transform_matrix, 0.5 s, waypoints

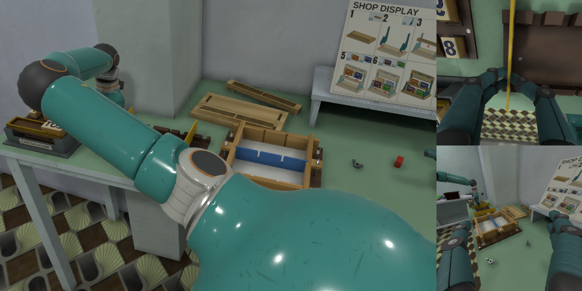R 456 -165 247, 35 93 -7, 94 -35 -1, 126, tips 0 -75 146, 12 74 147, -12 74 147. L 368 659 48, -1 5 -100, 14 -99 -5, 0, tips 0 8 145, 12 -8 147, -12 -8 147. Base. Camera -292 57 691, 72 29 -63, 40 -91 5
right matrix: 0.031 0.936 0.350 0.456 0.062 -0.352 0.934 -0.165 0.998 -0.007 -0.069 0.247; gripper: 0.126; thumb: 0.000 -0.075 0.146; index: 0.012 0.074 0.147; middle: -0.012 0.074 0.147
left matrix: 0.990 0.140 -0.008 0.368 0.140 -0.989 0.052 0.659 -0.001 -0.053 -0.999 0.048; gripper: 0.000; thumb: 0.000 0.008 0.145; index: 0.012 -0.008 0.147; middle: -0.012 -0.008 0.147
base: 0.000 0.000 0.000

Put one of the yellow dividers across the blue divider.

left matrix: 0.990 0.139 -0.008 0.368 0.140 -0.989 0.052 0.659 -0.001 -0.053 -0.999 0.077; thumb: 0.000 -0.007 0.138; index: 0.012 0.004 0.142; middle: -0.012 0.004 0.142
